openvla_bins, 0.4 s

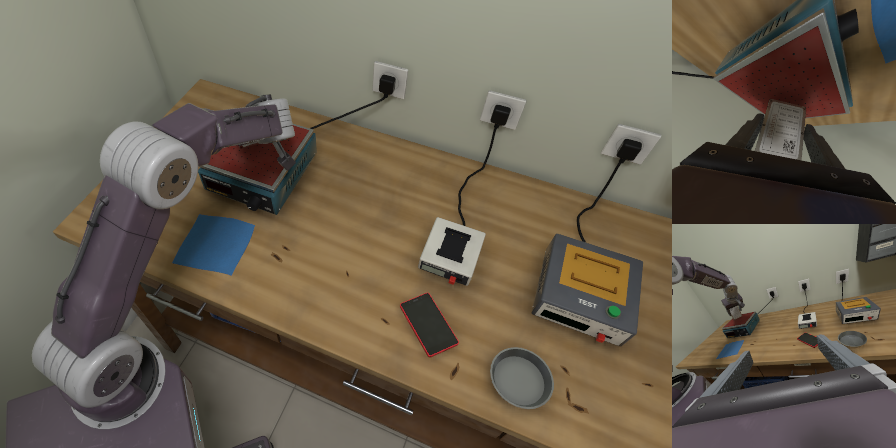R 23 297 552, 17 -56 81, 98 17 -9, 110. L -183 -207 1047, -29 -13 95, -91 34 -23, 69. Camera 888, -1 -59 -81

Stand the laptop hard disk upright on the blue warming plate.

128 128 128 128 128 128 255 128 132 135 129 127 128 137
